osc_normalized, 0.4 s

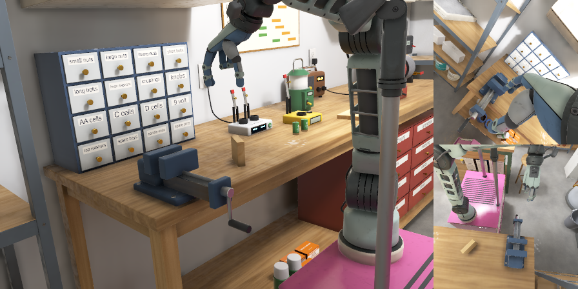R 354 436 1206, 0 0 -100, 100 5 0, 66, tips 13 -1 104, 20 76 105, 5 80 105, -9 34 56, -18 33 51. Camera -210 1008 1297, 70 -67 -27, -70 -71 -7

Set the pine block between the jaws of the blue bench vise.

[0.298, -0.361, -0.153, 0.005, -0.010, 0.267, -0.15, 0.001, 0.036, 0.000, 0.000, -0.028, 0.001, 0.000, -0.036, -0.003, 0.000, 0.000, 0.000, 0.000, 0.000, 0.000]
